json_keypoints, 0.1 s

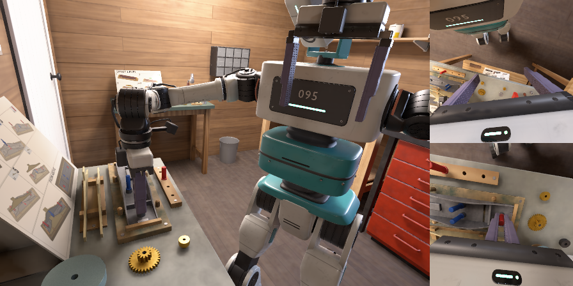R 489 -240 49, 0 0 -100, 41 91 0, 13. L 295 75 336, 0 0 -100, 0 100 0, 128. Base. Camera 762 204 422, -73 -58 -36, -64 76 6
{"right": {"points": [489.2, -239.9, 168.6, 482.3, -255.0, 48.6, 496.0, -224.5, 48.6]}, "left": {"points": [295.1, 74.9, 456.2, 295.0, 148.8, 336.2, 295.1, 0.8, 336.3]}, "base": [0.0, 0.0, 0.000]}

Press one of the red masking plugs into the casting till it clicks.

{"right": {"points": [489.0, -239.6, 154.9, 485.0, -248.8, 34.9, 493.2, -230.6, 34.9]}, "left": {"points": [295.2, 74.7, 456.2, 295.2, 148.7, 336.2, 295.2, 0.7, 336.2]}, "base": [-0.1, 0.0, 0.000]}
